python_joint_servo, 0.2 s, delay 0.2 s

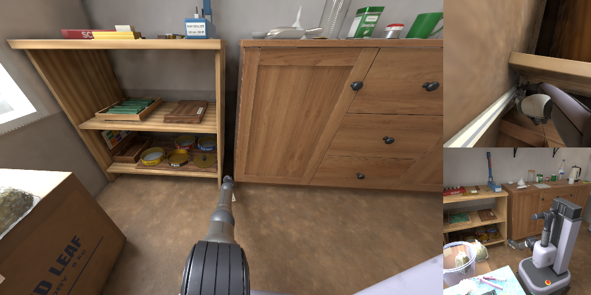R joints 2 38 -83 30 -17 9 134, 32 -771 14, -55 -47 -69, 60 -80 6, 0, tips 28 66 80, 24 94 101, 5 34 54, -9 31 49. Torso joints 105. Base. Head -86 35. Camera 56 -90 794, 6 -81 -58, -100 -7 0
arm.servo_j([0.034, 0.671, -1.447, 0.527, -0.295, 0.165, 2.338])
arm.gripper.move(0.000)
arm.move_thumb(0.028, 0.066, 0.080)
arm.move_index(0.024, 0.094, 0.101)
arm.move_middle(0.005, 0.034, 0.054)
arm.move_ring(-0.009, 0.031, 0.049)
torso.move(0.105)
base.move(0.000, 0.000, 0.000)
head.move(-1.501, 0.619)

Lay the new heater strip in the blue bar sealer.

arm.servo_j([0.033, 0.672, -1.446, 0.521, -0.298, 0.164, 2.337])
arm.move_index(0.026, 0.092, 0.102)
arm.move_ring(-0.009, 0.031, 0.050)
base.move(-0.008, 0.101, 0.004)
